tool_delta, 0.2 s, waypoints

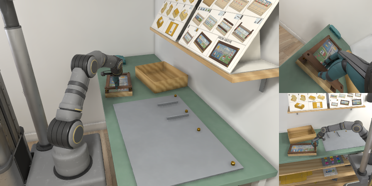R -159 563 1202, 0 100 -1, -7 1 100, 17, tips 13 25 105, 18 54 106, 3 55 105. Base. Camera 631, -1 45 89, 100 3 0

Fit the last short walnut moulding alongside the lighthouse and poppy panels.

R501500504500500499485t502516495i499488497m500495498 B500500500
